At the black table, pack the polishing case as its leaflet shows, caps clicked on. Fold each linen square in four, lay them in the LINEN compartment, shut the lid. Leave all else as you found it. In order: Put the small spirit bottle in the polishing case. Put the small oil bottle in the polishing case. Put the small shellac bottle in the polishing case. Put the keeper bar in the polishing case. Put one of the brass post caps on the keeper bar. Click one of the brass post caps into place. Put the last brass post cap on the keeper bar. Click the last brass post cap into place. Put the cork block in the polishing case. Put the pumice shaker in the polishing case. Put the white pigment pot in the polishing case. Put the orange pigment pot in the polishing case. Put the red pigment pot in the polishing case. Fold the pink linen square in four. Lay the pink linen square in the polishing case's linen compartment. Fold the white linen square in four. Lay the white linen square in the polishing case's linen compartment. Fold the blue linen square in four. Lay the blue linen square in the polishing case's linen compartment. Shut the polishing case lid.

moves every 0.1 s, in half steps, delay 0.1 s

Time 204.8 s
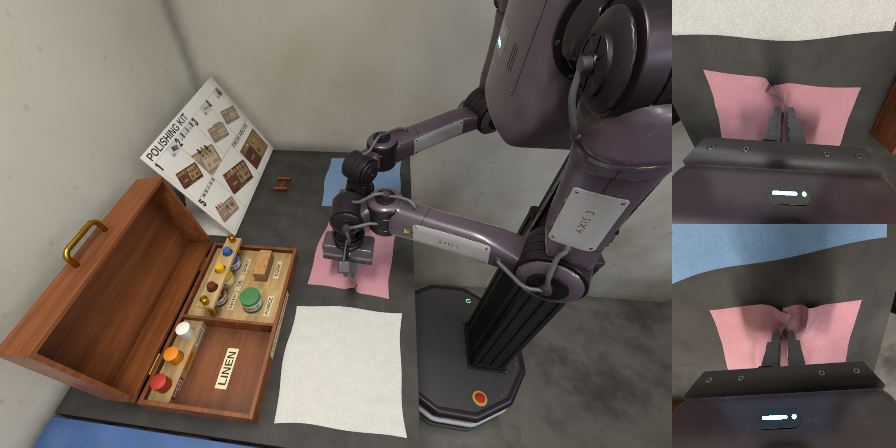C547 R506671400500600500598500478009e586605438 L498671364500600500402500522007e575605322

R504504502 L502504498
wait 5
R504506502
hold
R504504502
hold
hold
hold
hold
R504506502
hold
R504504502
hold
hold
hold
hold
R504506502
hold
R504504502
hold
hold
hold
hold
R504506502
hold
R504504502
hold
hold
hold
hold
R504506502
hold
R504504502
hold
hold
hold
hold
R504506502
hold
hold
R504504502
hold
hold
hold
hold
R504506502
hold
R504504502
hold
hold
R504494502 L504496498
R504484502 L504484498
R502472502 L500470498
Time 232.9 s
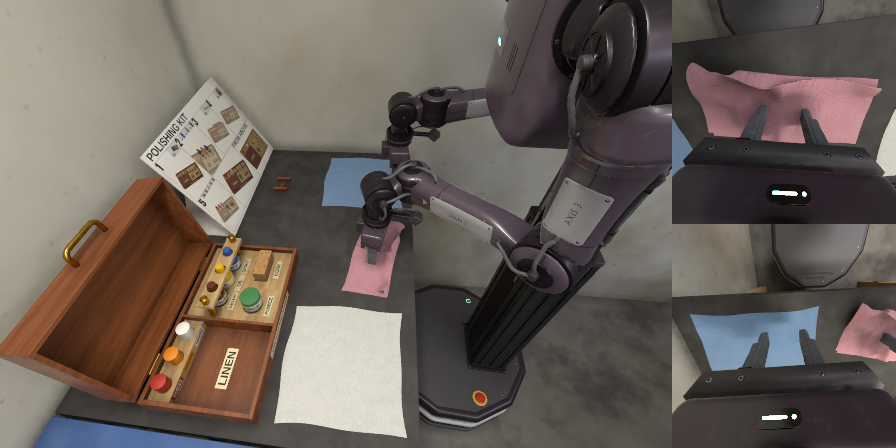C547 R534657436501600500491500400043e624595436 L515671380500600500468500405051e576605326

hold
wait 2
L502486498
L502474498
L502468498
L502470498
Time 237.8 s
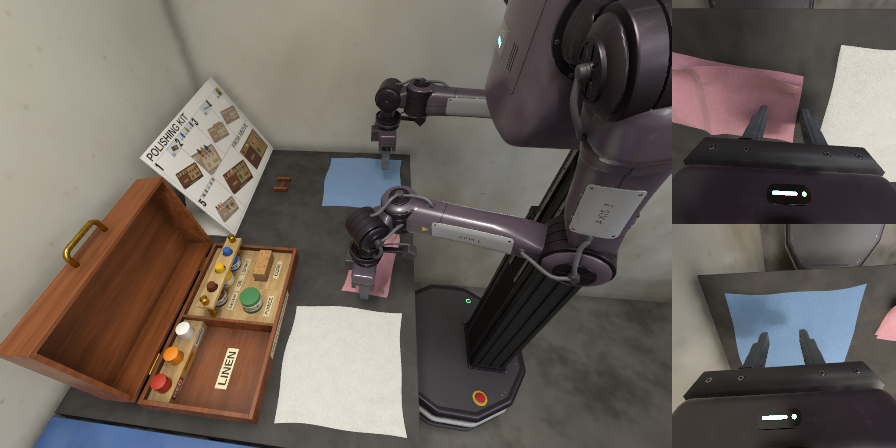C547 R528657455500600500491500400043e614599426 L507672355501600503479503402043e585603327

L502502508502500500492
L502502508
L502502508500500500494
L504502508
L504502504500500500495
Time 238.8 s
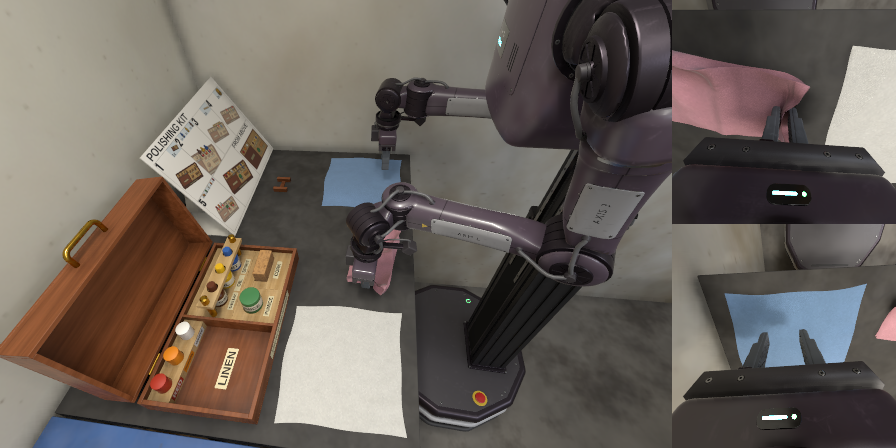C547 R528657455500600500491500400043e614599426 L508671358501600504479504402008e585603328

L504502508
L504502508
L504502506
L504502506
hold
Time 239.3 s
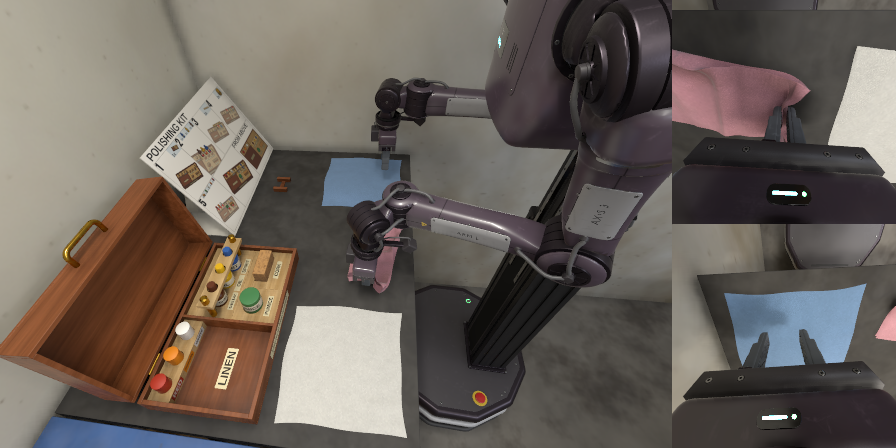C547 R528657455500600500491500400043e614599426 L508671360501600503479503402008e584603327

L502504502
hold
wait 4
L502498500500500500497
hold
hold
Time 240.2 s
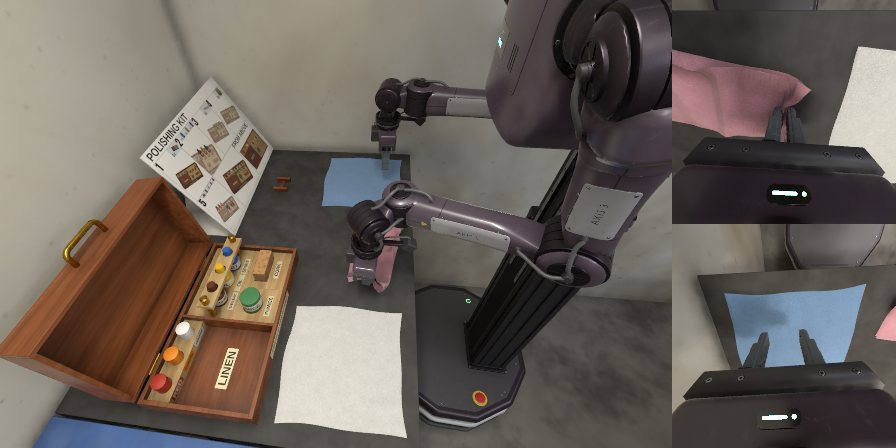C547 R528657455500600500491500400043e614599426 L508671360501600503479503402006e584603327

hold
L502498500502500500497
hold
hold
L502500500500500500497
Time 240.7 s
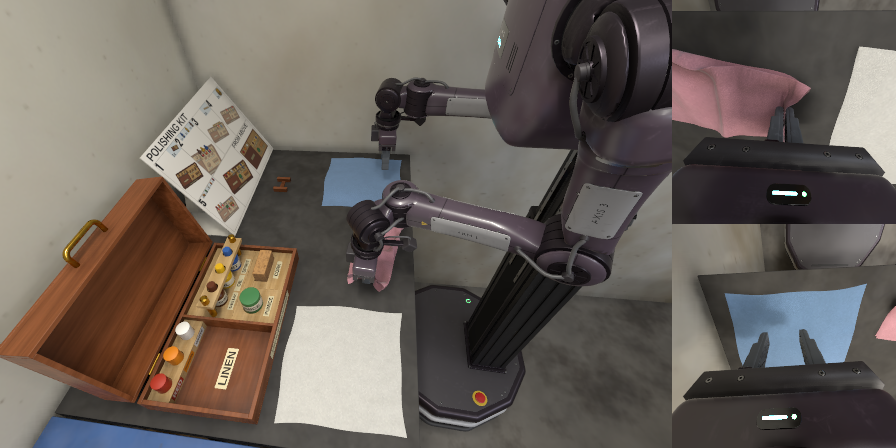C547 R528657455500600500491500400043e614599426 L508671360501600504479504402003e585603328

Le502500488
hold
Le506498480
hold
Le508498482
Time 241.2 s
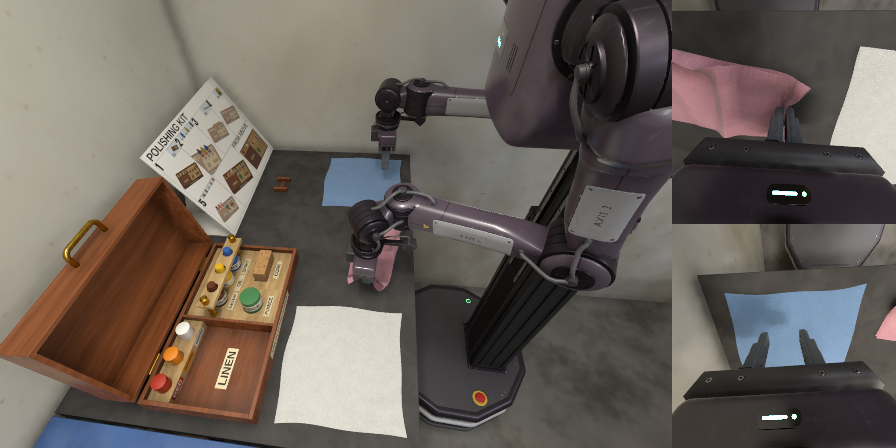C547 R528657455500600500491500400043e614599426 L508671360501600504479504402003e585603324

L502494500500500502500
L502486500498500502500
L502474506496500502500
L504466510494500502500
L506464514494502500500
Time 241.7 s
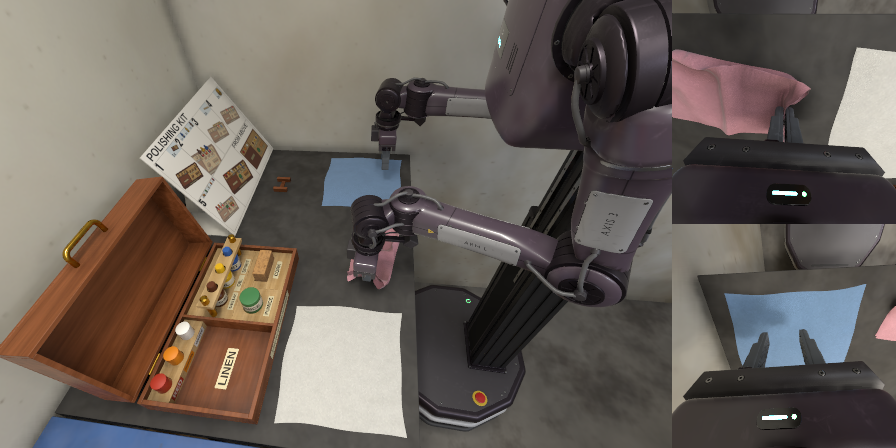C547 R528657455500600500491500400043e614599426 L508668361500600502479502402003e584603318

L508464520496502500500
L510468526496502500500
L513472530
L513474532498502500500e476498490
L513478534e480498496
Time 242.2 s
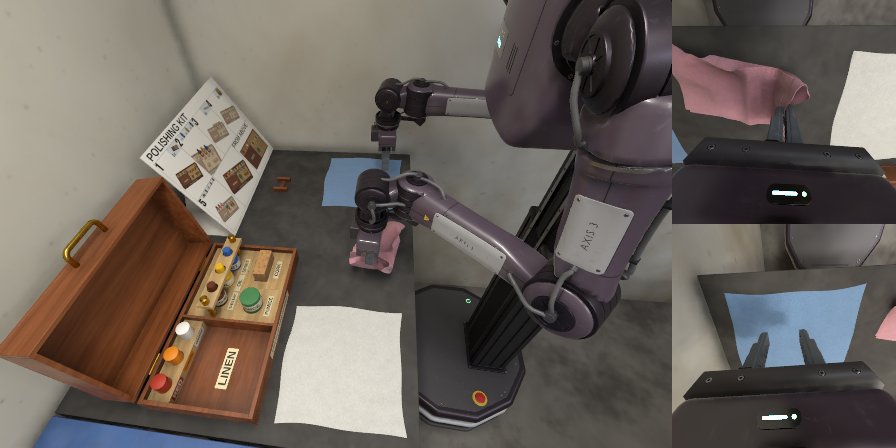C547 R528657455500600500491500400043e614599426 L510659367499600498477497403003e573604308

L512484526498502500500e484500500
L506492512e494502500
Le500502502
hold
hold
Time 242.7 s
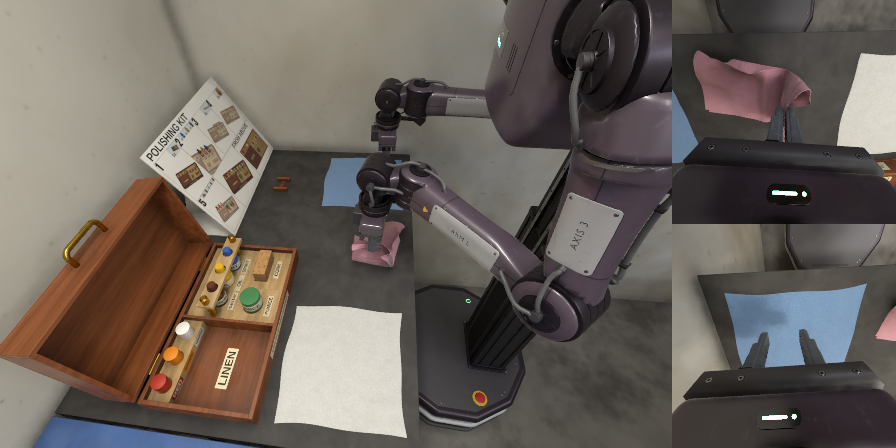C547 R528657455500600500491500400043e614599426 L512656372499600496476496403003e569603307

hold
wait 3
L508496516500502502500
L513492532498502502500
L515492538496502502500
L515496540496504500500
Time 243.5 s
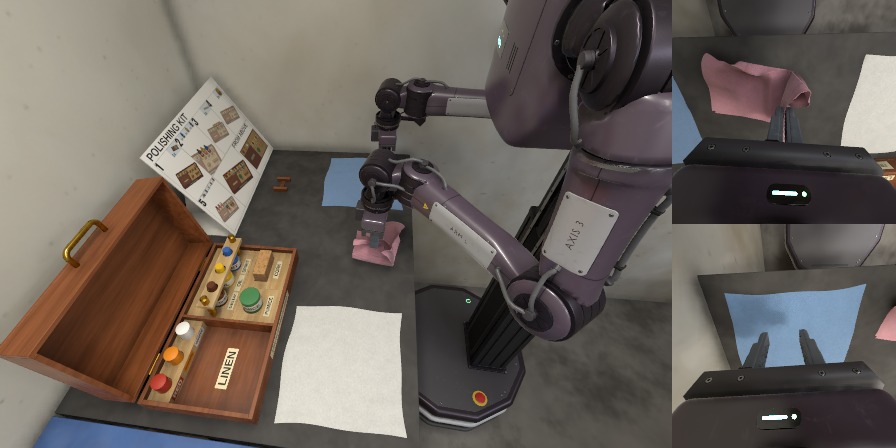C547 R528657455500600500491500400043e614599426 L514655377498600495475495403003e565604308

L515500540
L515504538498502500500
L515508538498502502500
L515512536498504502500
L513518534498504500500
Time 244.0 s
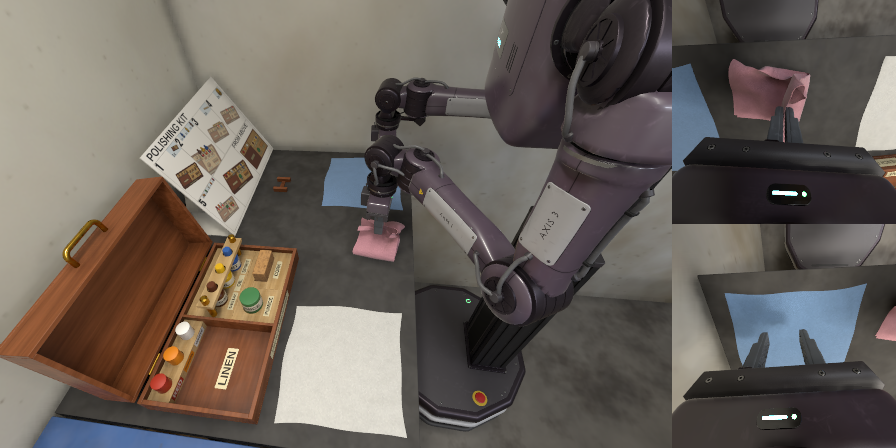C547 R528657455500600500491500400043e614599426 L517656387497600492473492404003e560604313

L513524530498502500500
L511528528
L510530522498502500500
L508530516
L504528510
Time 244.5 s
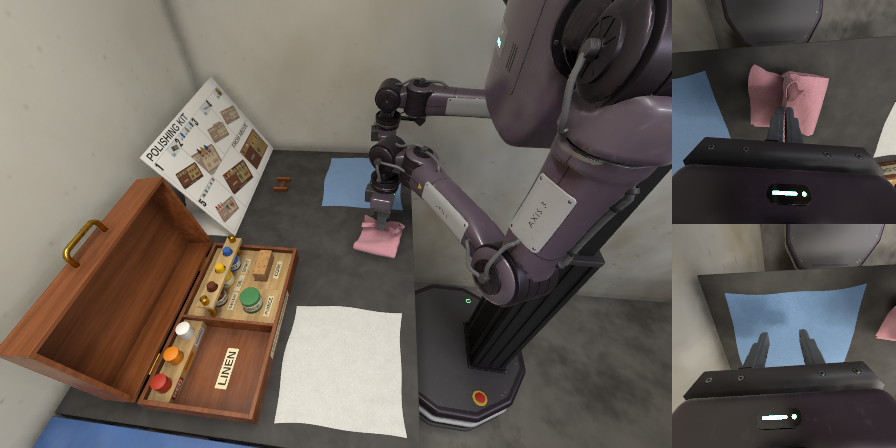C547 R528657455500600500491500400043e614599426 L520664395497599490471489405003e559605322

L504524504
L504516502
hold
hold
hold
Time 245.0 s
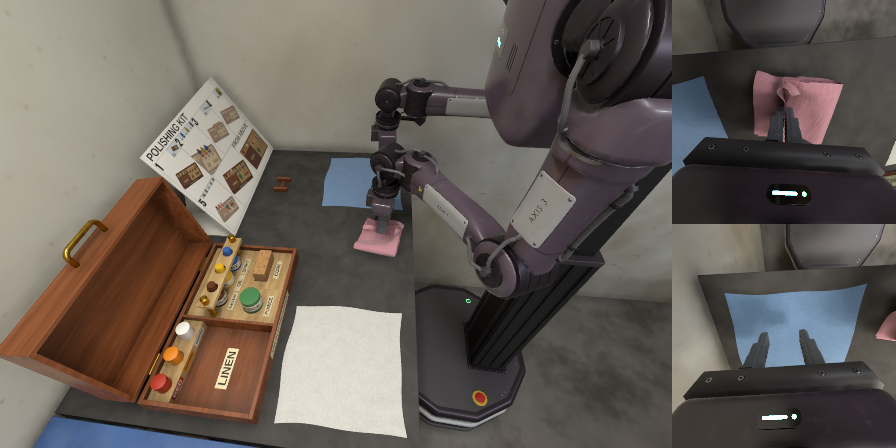C547 R528657455500600500491500400043e614599426 L521669397497599490471490405003e561605323

hold
hold
L500500498
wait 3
L502500498500500502523
hold
hold
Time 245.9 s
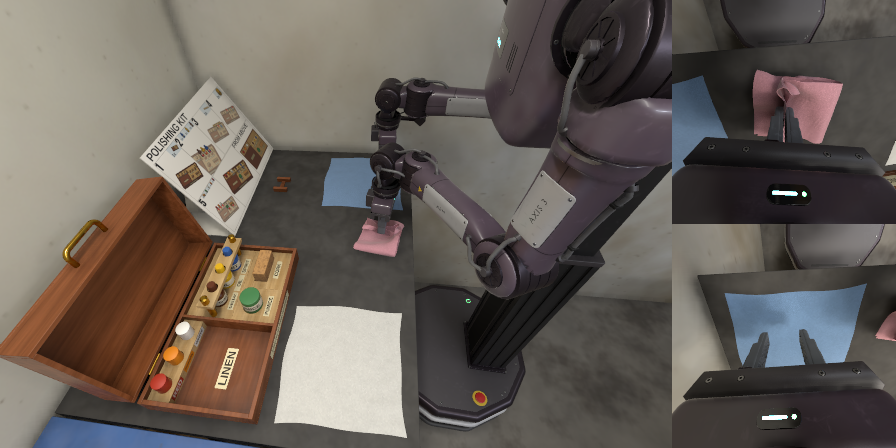C547 R528657455500600500491500400043e614599426 L521669397497599490471489405003e561605323

hold
hold
L502498498
hold
hold
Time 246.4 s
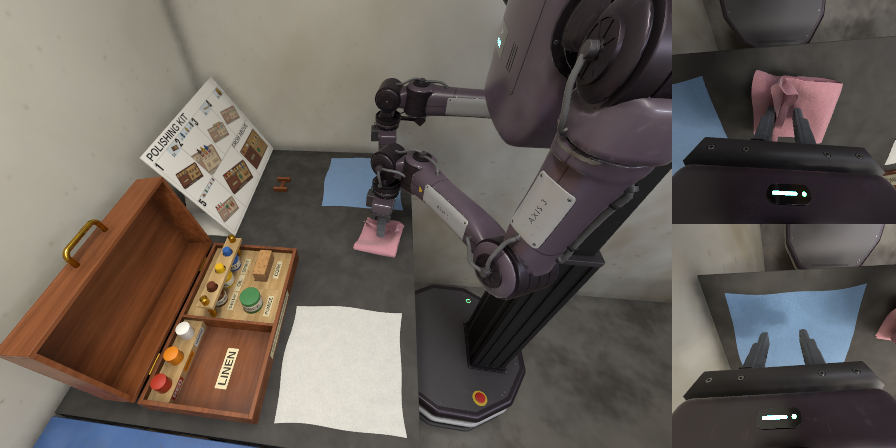C547 R528657455500600500491500400043e614599426 L521669397496599490471489405026e561605323

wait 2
L502500506506500498500
L504500512512500496500
L508500518514500496500
L508500522512502496500
L508500522
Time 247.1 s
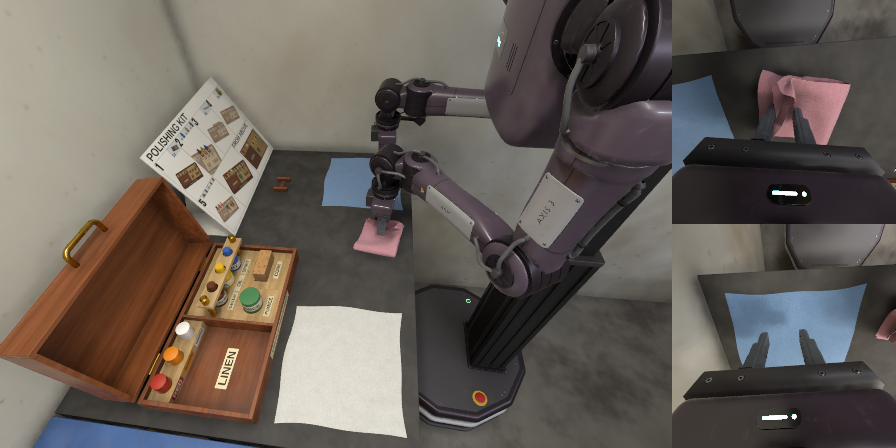C547 R528657455500600500491500400043e614599426 L521669399499600497470497405026e566605325

L508500522502500500500
L506500522
L508500520
L508498520
L508496520
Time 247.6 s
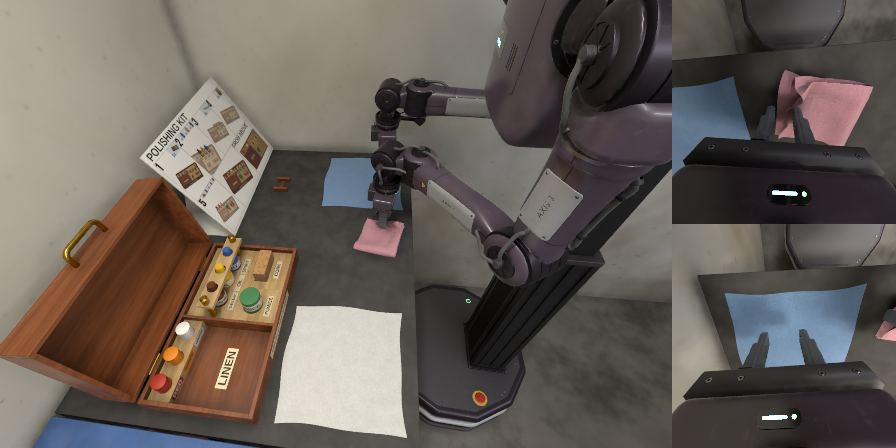C547 R528657455500600500491500400043e614599426 L523669406500600500470500405026e566605330

L506490514
L504484508
L504480504
L504476502
L502476500
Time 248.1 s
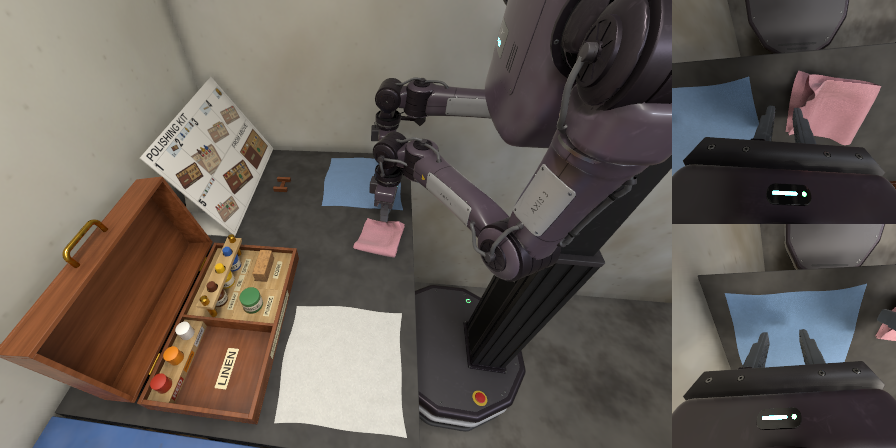C547 R528657455500600500491500400043e614599426 L524666409500600500470500405026e564605331

L502476500
L502478500
L502482500
L502486498
L502490498
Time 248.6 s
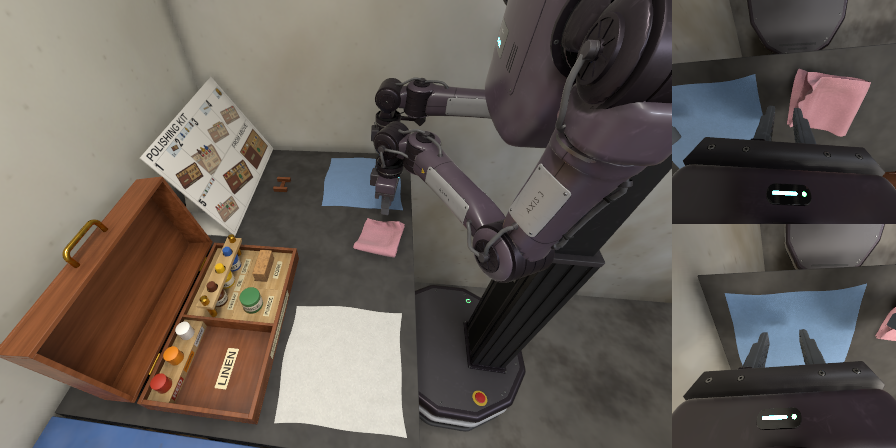C547 R528657455500600500491500400043e614599426 L525660410500600500470500405026e562605330

L500494498
hold
hold
L502498500
hold
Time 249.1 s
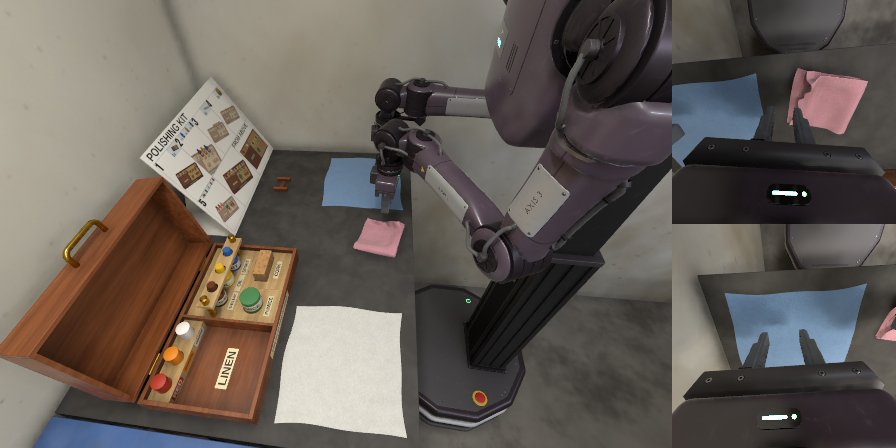C547 R528657455500600500491500400043e614599426 L525659410500600500470500405026e562605330

hold
L498500484502500500503
L491498468502500500506
L487498452504500498500
L483500442504500498510
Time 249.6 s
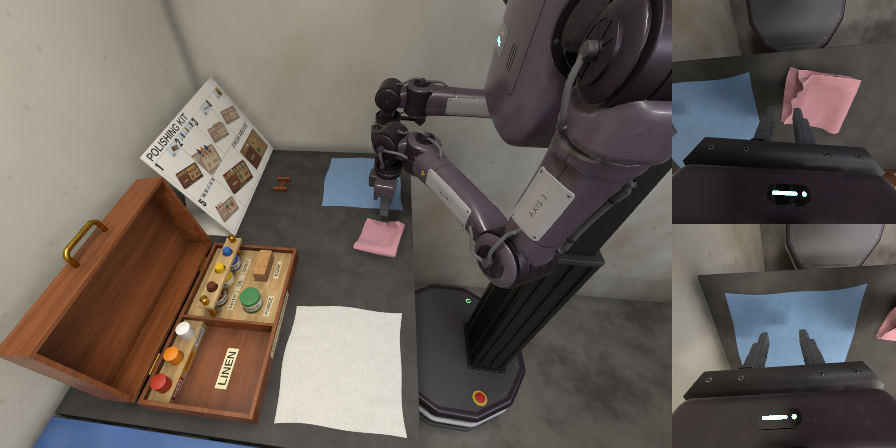C547 R528657455500600500491500400043e614599426 L523659404501600501470501405029e564605326

L481500438504500500500
L479500438504500500504
L481502436504500500500
L481504440504500500500
L485512452
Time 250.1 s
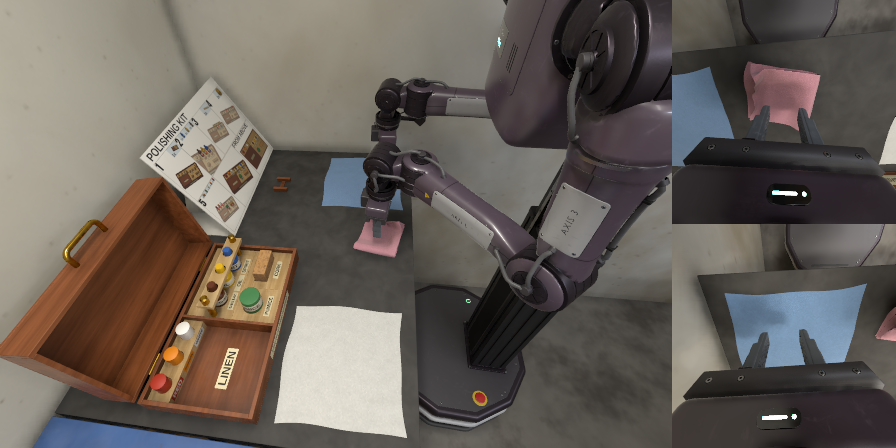C547 R528657455500600500491500400043e614599426 L517660388502600506470506405040e574605318

L491522466502500500500
L496524480
L498520490
L500510494
hold
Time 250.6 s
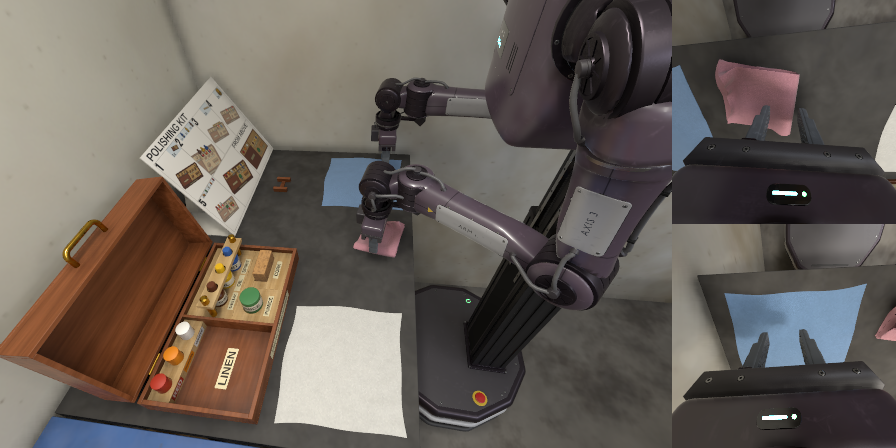C547 R528657455500600500491500400043e614599426 L515665382502600506470507405040e579604319

L502500498
L502500500
hold
L502502500
L502508500
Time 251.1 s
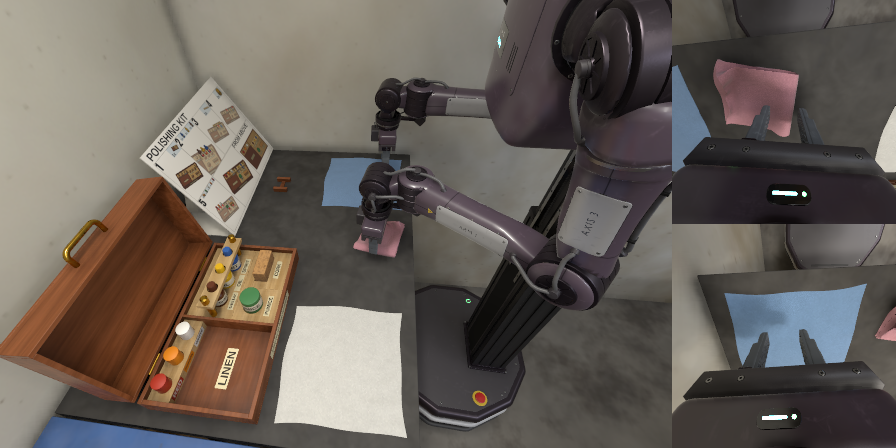C547 R528657455500600500491500400043e614599426 L515665382502600506470507405040e579604319

L502510498
L502510498
L502510500
L502512500
L500510498
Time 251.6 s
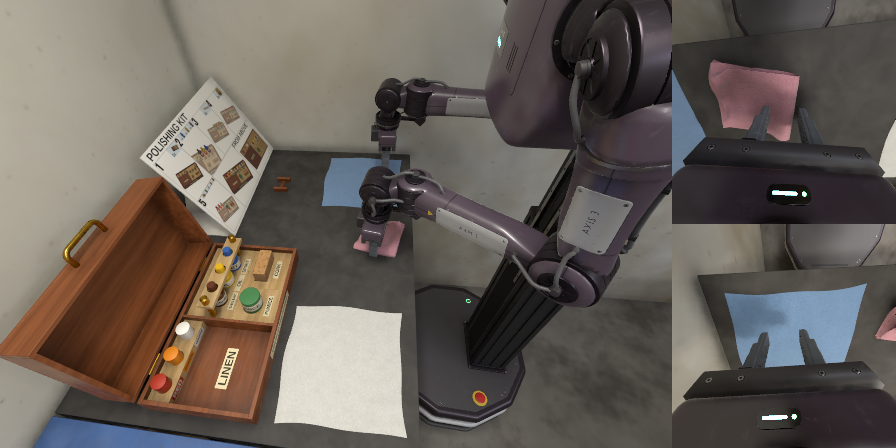C547 R528657455500600500491500400043e614599426 L515669382502600506470507405040e580604320

L500508498
L502508500
L502506500
L502504498
L502506498
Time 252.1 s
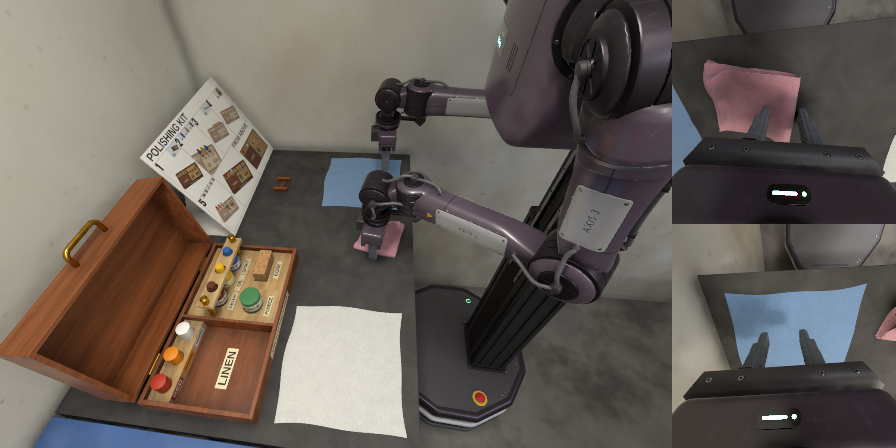C547 R528657455500600500491500400043e614599426 L515670383502600506470507405040e581604321

L502506498
L502506498
L502508498
L502500498
hold
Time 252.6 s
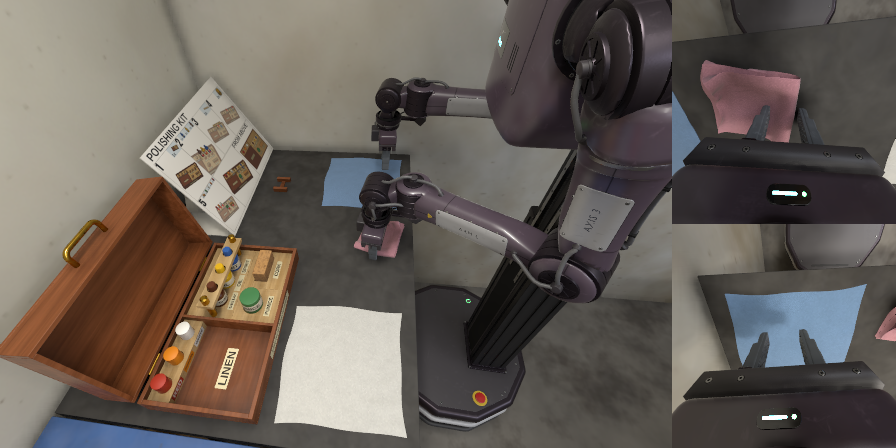C547 R528657455500600500491500400043e614599426 L515671382501600506470506405039e581604321

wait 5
L502502500
hold
L502504500
L502504500500500500495
L502504502
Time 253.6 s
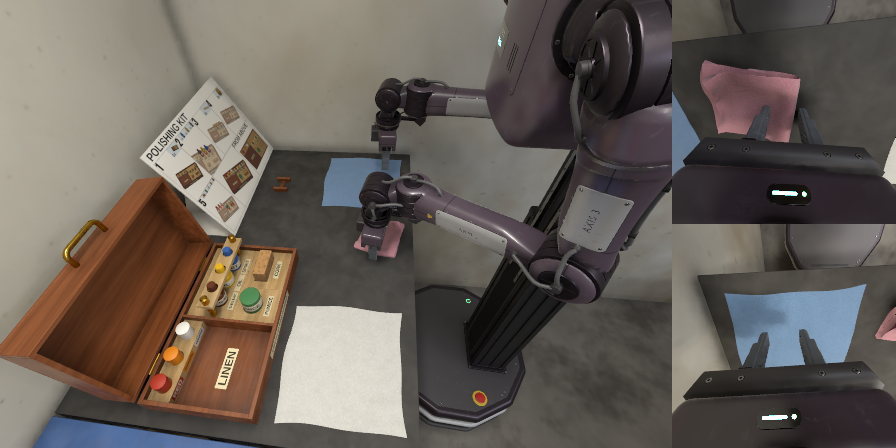C547 R528657455500600500491500400043e614599426 L515671382502600506470506405040e581604321

L502504504500500500492
L504504506
L504502508502502500492
L504502508
L504502506502500500493
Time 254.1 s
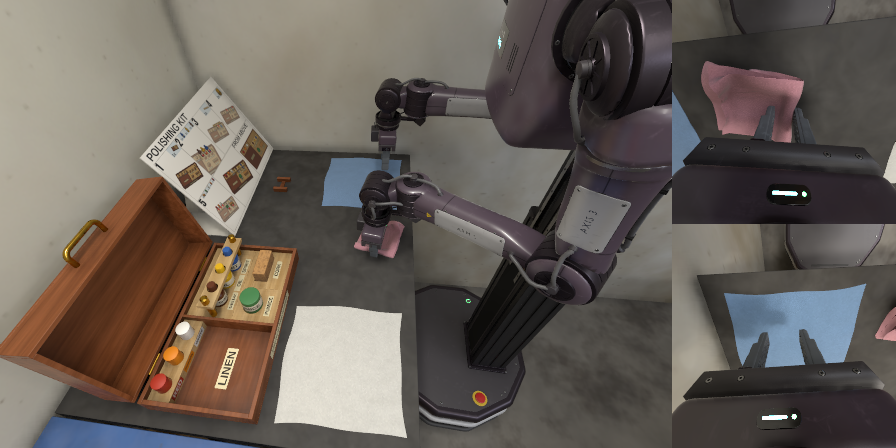C547 R528657455500600500491500400043e614599426 L515671383502600505469506405026e580604321

L504504506
L504504504500500500495
L504504504
L504504504500500500495
L504504506
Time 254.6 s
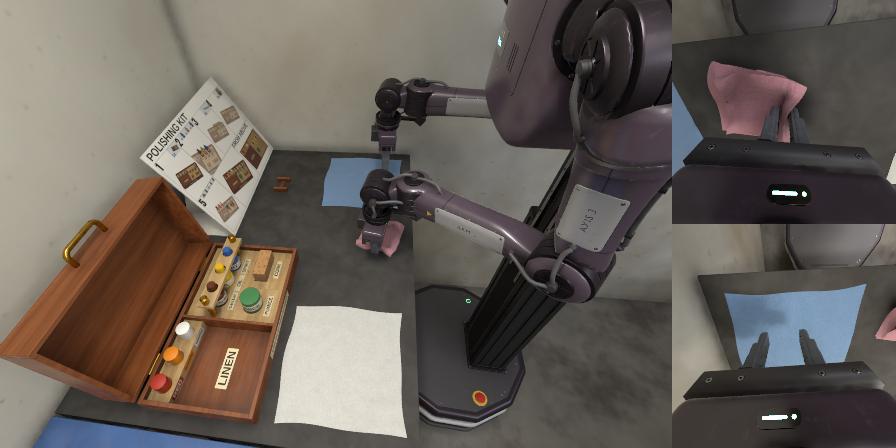C547 R528657455500600500491500400043e614599426 L516671385502600506469506405011e580604322

L504504504500500498496
L504502506
L506504506500500500497
L506504506
L506502506
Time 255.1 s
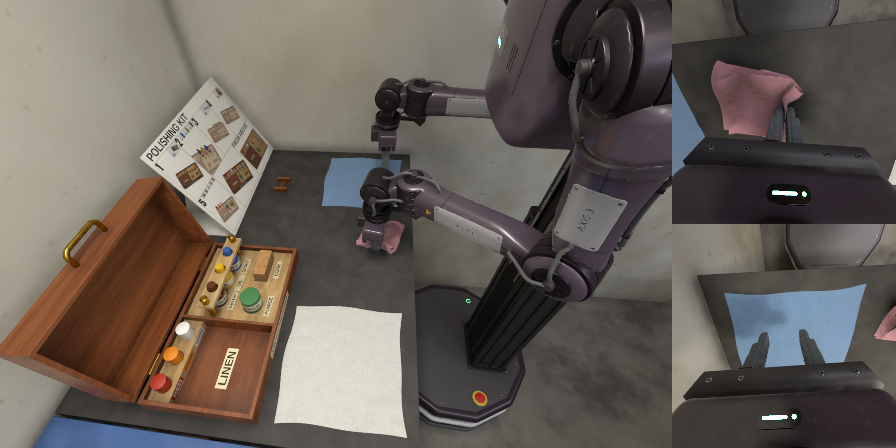C547 R528657455500600500491500400043e614599426 L516671386502600506470506405005e579604322

L504504504
L502504502500500500497
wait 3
L502498500
hold
L502498500
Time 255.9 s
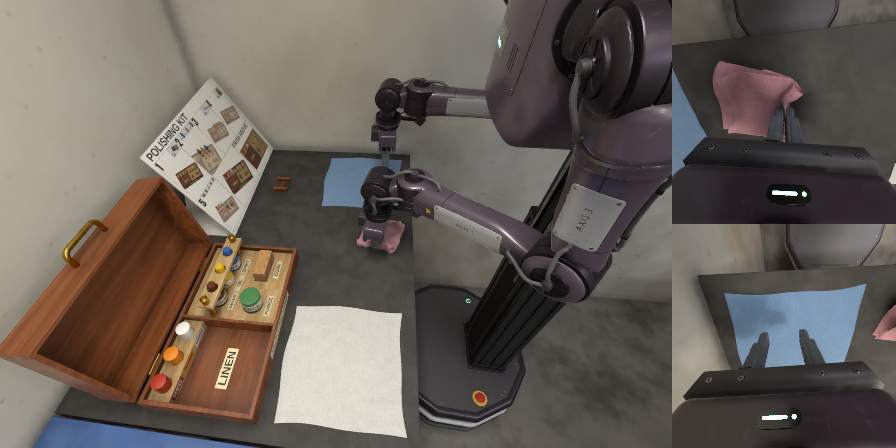C547 R528657455500600500491500400043e614599426 L516671386502600506470506405003e579605322

hold
hold
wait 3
Le502500494
hold
Le500500490
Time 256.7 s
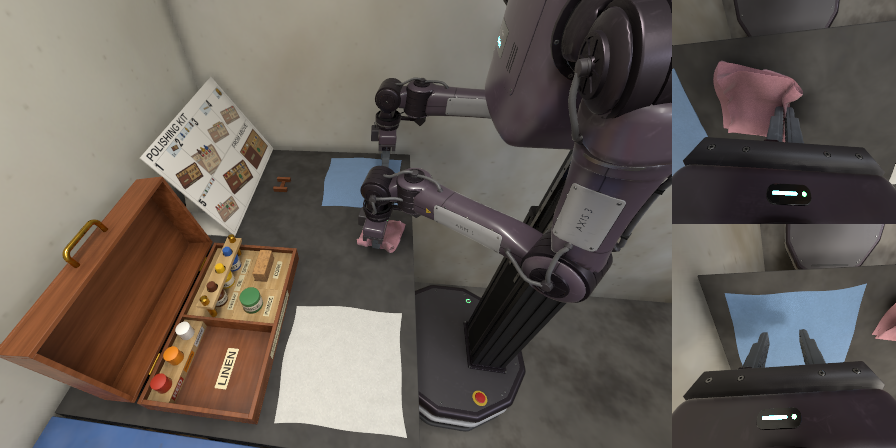C547 R528657455500600500491500400043e614599426 L516671387502600506470506405003e579604321

hold
Le498500492
hold
L502490500
L502478502
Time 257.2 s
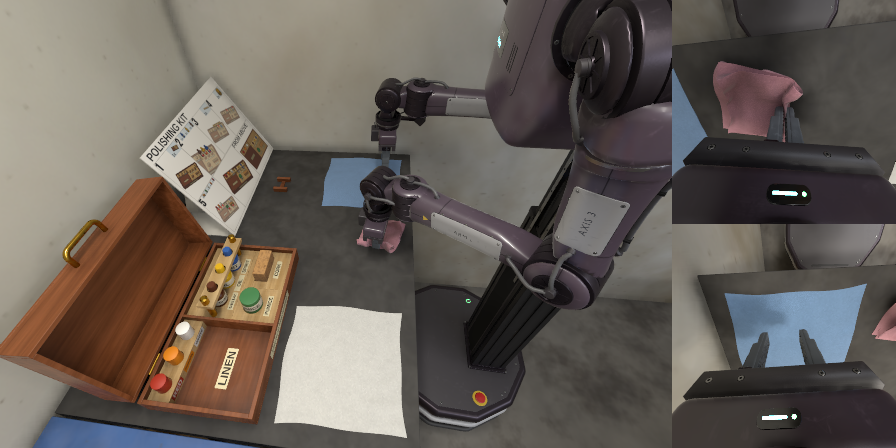C547 R528657455500600500491500400043e614599426 L516671386502600506470506405003e578604319

L502462504
L502448506
L500442506500502500500e498500506
L498440502498506500500
L494438496496510500500
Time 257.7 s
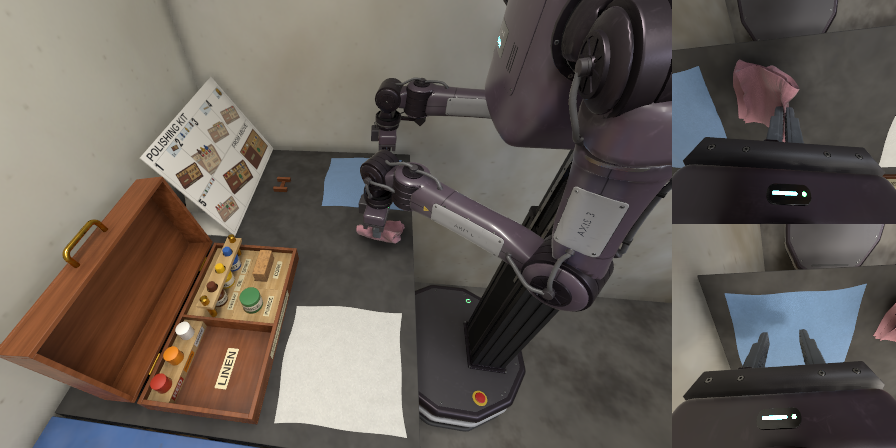C547 R528657455500600500491500400043e614599426 L516660388502600506469506405003e578604319

L494438494496512502500
L494444494496512502500
L494450492494510502500
L496460494496508500500
L498472496498506500500
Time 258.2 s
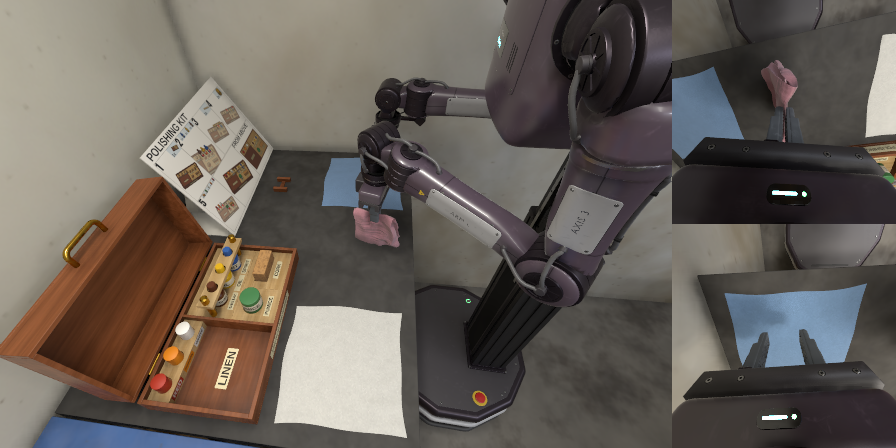C547 R528657455500600500491500400043e614599426 L514644387500600501460502408003e575605321

L500484498
hold
hold
hold
hold
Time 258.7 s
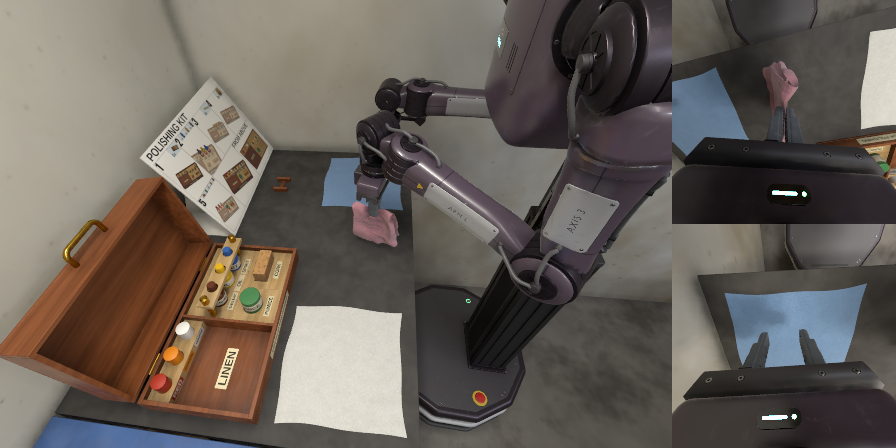C547 R528657455500600500491500400043e614599426 L514640386500600500457501409003e574605322

hold
hold
hold
hold
hold
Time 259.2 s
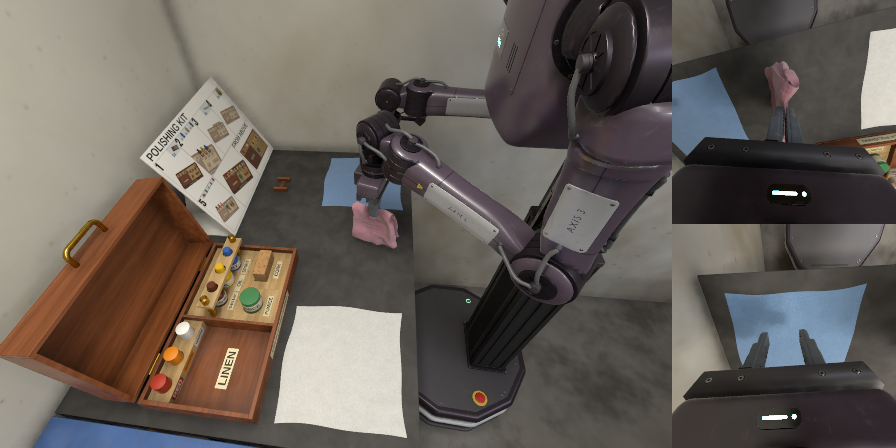C547 R528657455500600500491500400043e614599426 L514640386500600501458501409003e574605322

hold
hold
hold
hold
hold
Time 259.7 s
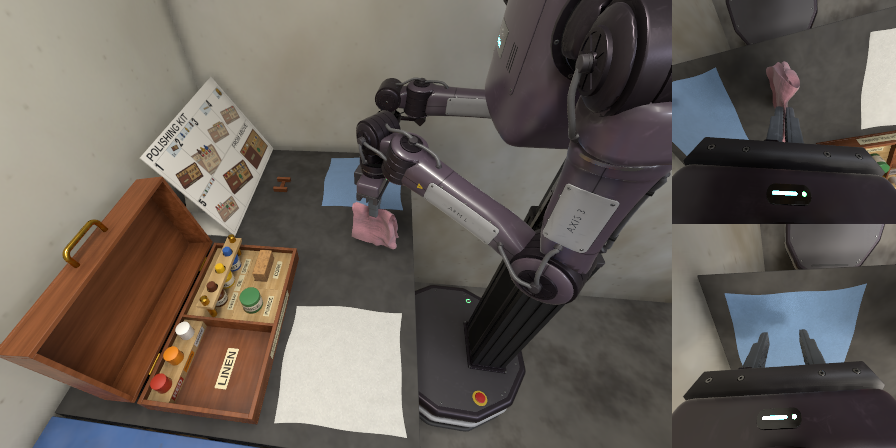C547 R528657455500600500491500400043e614599426 L514640386500600501458501409003e574605322

hold
hold
hold
hold
hold
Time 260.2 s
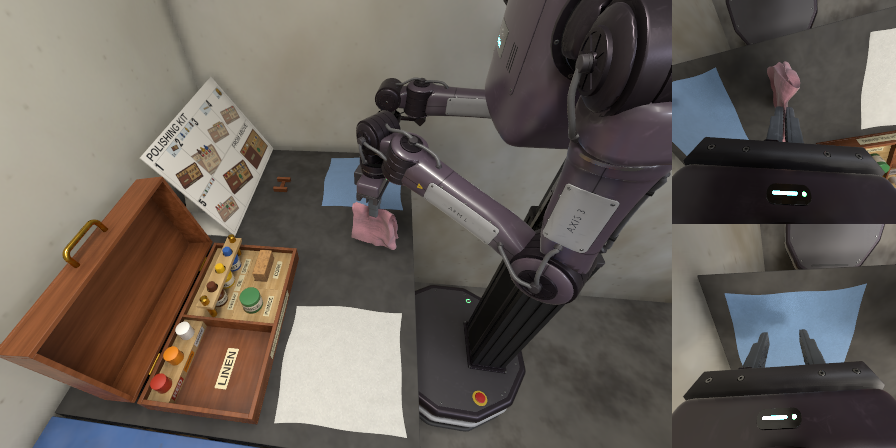C547 R528657455500600500491500400043e614599426 L514641386500600501458501409003e574605322

hold
hold
hold
hold
hold
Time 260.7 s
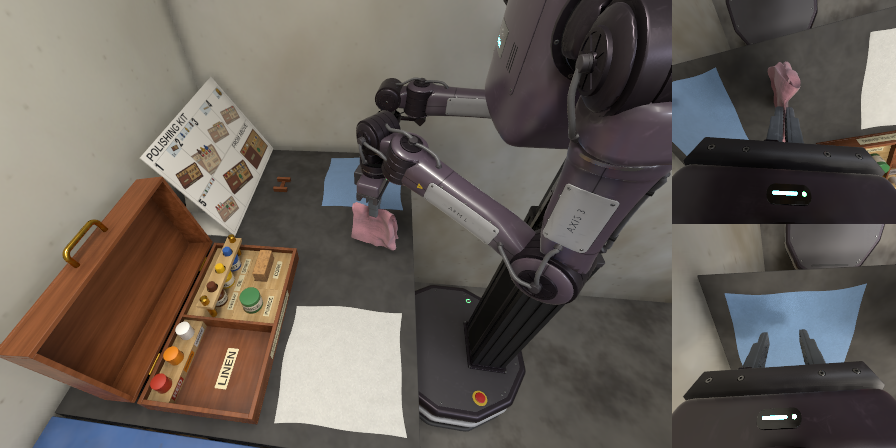C547 R528657455500600500491500400043e614599426 L514640386500600501458501409003e574605322

hold
hold
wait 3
L488496486500504508500
L474492472500504514500
L459486457500506522500
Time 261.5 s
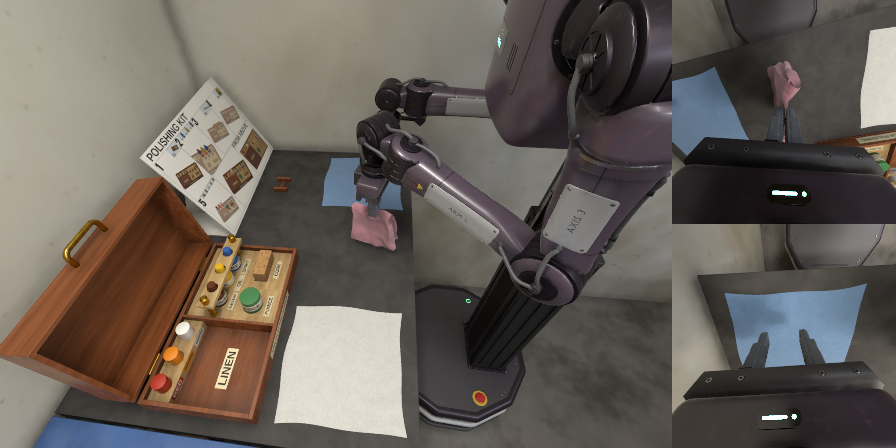C547 R528657455500600500491500400043e614599426 L512640385497600500456499410003e573605319

L447484447501508528500
L443482441501508530500
L447482441501510528500
L453486439498518518500
L457488437494526508500
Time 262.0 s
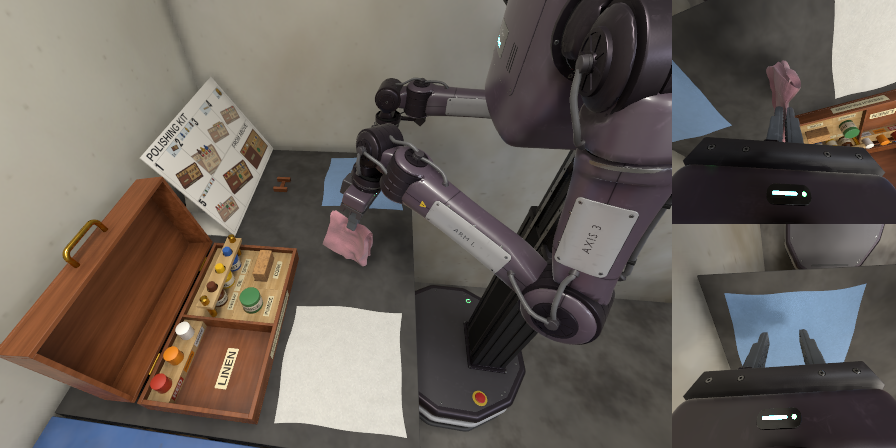C547 R528657455500600500491500400043e614599426 L497636370473596502450488414003e573602304

L461490437490530504500
L463490435488532504500
L463490433488532504500
L463490431490530504500
L463490433490530504500
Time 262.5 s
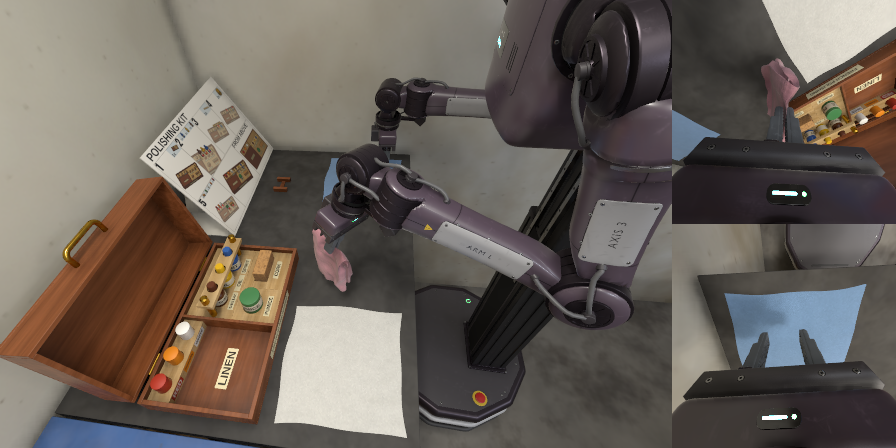C547 R528657455500600500491500400043e614599426 L486633352470595502428479434003e581603315

L463490433490532502500
L463490433488532502500
L463490433488530504500
L459490435490530504500
L457492437490530504500
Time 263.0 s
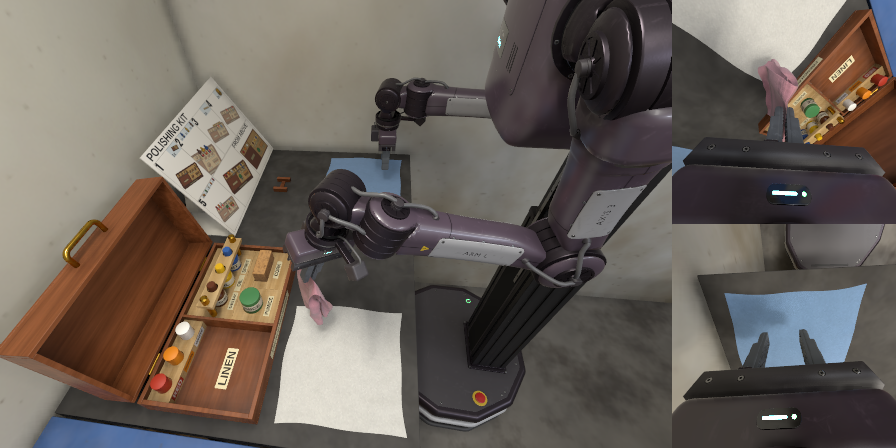C547 R528657455500600500491500400043e614599426 L476631335468595503414473457003e578604329

L453494445490530504500
L445494451490528502500
L439496455490526502500
L437498457490526502500
L437498457490526504500
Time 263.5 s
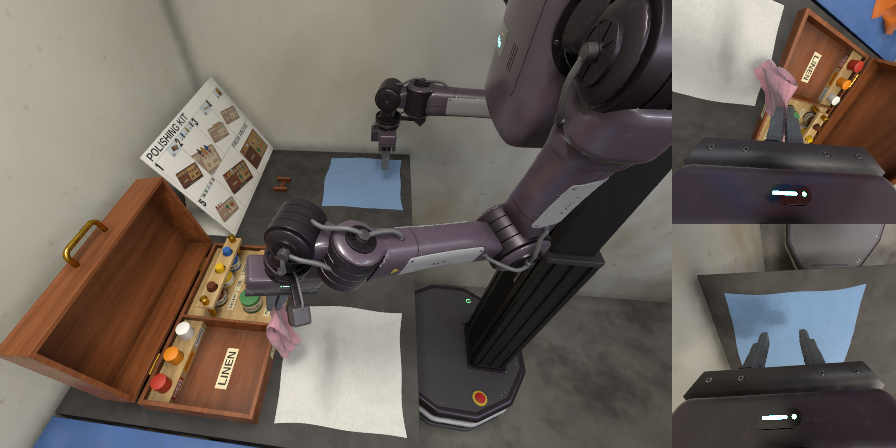C547 R528657455500600500491500400043e614599426 L462630321467594504407468484003e561604336

L437498459490524504500
L435498463490524502500
L433500467492524502500
L432506479494516502500
L430510491498506502500
